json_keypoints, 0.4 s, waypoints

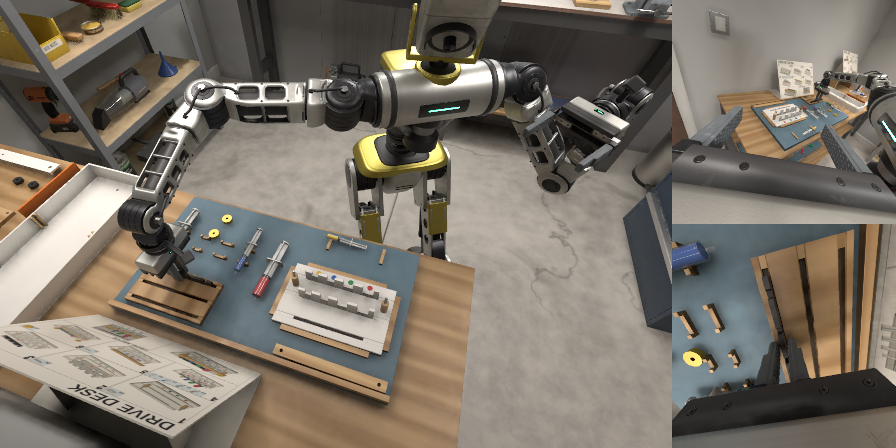R 250 -658 50, 0 0 -100, 87 -50 0, 13. L 299 147 326, 34 -92 -17, -94 -34 0, 110. Base. Camera 737 -377 771, -60 12 -79, 20 98 -1
{"right": {"points": [250.4, -657.7, 169.5, 236.0, -650.1, 49.5, 264.3, -666.3, 49.5]}, "left": {"points": [258.6, 257.6, 346.6, 238.1, 124.3, 325.7, 360.2, 169.0, 325.7]}, "base": [0.0, 0.0, 0.000]}

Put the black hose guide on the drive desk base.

{"right": {"points": [249.9, -658.3, 181.5, 241.4, -653.1, 61.5, 259.0, -663.2, 61.5]}, "left": {"points": [258.4, 257.6, 346.8, 237.9, 124.3, 325.9, 360.0, 169.0, 325.8]}, "base": [-0.6, 0.1, 0.000]}
